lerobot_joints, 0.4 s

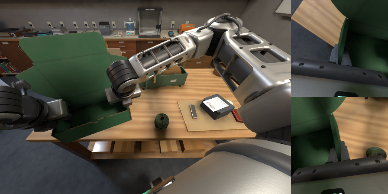R joints 100 29 -102 124 65 -82 -80, 413 -65 193, 47 0 -88, -2 -100 -1, 9. L joints 114 48 -119 131 -114 68 88, 420 165 193, 47 -1 -88, -2 -100 0, 9. Torso joints 456. Base. Head -24 46. Camera 114 -33 511, 64 -29 -72, -41 -91 0
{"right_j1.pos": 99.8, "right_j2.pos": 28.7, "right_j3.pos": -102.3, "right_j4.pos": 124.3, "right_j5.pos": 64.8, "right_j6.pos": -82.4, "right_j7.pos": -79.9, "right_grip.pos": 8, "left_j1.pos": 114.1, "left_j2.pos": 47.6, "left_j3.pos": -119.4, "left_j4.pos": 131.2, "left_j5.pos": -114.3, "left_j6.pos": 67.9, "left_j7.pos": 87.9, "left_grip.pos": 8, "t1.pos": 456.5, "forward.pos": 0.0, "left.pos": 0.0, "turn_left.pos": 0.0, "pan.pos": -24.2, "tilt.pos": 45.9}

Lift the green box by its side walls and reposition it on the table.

{"right_j1.pos": 97.7, "right_j2.pos": 30.2, "right_j3.pos": -104.3, "right_j4.pos": 122.3, "right_j5.pos": 61.9, "right_j6.pos": -80.0, "right_j7.pos": -81.9, "right_grip.pos": 5, "left_j1.pos": 110.9, "left_j2.pos": 44.7, "left_j3.pos": -119.6, "left_j4.pos": 127.8, "left_j5.pos": -116.6, "left_j6.pos": 66.4, "left_j7.pos": 88.7, "left_grip.pos": 5, "t1.pos": 456.3, "forward.pos": 0.0, "left.pos": 0.0, "turn_left.pos": -0.1, "pan.pos": -24.1, "tilt.pos": 45.9}
